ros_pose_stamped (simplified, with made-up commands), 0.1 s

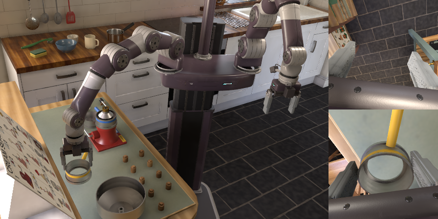R 383 -586 100, 1 -1 -100, -18 98 -1, 92. L 405 196 363, 0 0 -100, 0 100 0, 94. Base. Camera 1413 -424 1012, -83 14 -53, 13 99 6
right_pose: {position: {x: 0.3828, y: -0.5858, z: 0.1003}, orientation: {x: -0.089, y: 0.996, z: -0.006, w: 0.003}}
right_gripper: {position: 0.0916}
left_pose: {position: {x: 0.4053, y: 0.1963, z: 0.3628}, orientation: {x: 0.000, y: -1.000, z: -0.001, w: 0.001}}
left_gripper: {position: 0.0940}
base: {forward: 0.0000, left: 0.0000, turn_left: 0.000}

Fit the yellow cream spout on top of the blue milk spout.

right_pose: {position: {x: 0.3541, y: -0.5720, z: 0.1521}, orientation: {x: 0.059, y: 0.998, z: -0.002, w: 0.003}}
right_gripper: {position: 0.0816}
left_pose: {position: {x: 0.4048, y: 0.1966, z: 0.3629}, orientation: {x: 0.000, y: -1.000, z: 0.000, w: 0.001}}
base: {forward: 0.0000, left: 0.0001, turn_left: 0.000}
